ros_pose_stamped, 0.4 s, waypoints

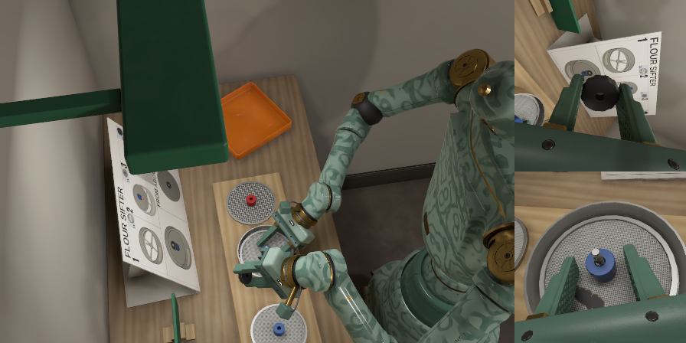R 553 37 61, 69 45 -57, 55 -84 1, 48. L 600 213 299, 77 -21 -60, 52 -33 79, 34. Base. Camera 550 762 1540, 2 -55 -84, -100 -1 -1
right_pose: {position: {x: 0.5530, y: 0.0373, z: 0.0608}, orientation: {x: -0.848, y: -0.254, z: -0.447, w: 0.130}}
right_gripper: {position: 0.0477}
left_pose: {position: {x: 0.5996, y: 0.2128, z: 0.2994}, orientation: {x: 0.758, y: 0.476, z: 0.302, w: 0.329}}
left_gripper: {position: 0.0345}
base: {forward: 0.0000, left: 0.0000, turn_left: 0.000}

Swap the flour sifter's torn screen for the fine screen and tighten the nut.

right_pose: {position: {x: 0.5530, y: 0.0372, z: 0.0607}, orientation: {x: -0.850, y: -0.250, z: -0.447, w: 0.127}}
right_gripper: {position: 0.0116}
left_pose: {position: {x: 0.5989, y: 0.2126, z: 0.2991}, orientation: {x: 0.758, y: 0.476, z: 0.302, w: 0.328}}
left_gripper: {position: 0.0255}
base: {forward: 0.0004, left: 0.0002, turn_left: -0.001}
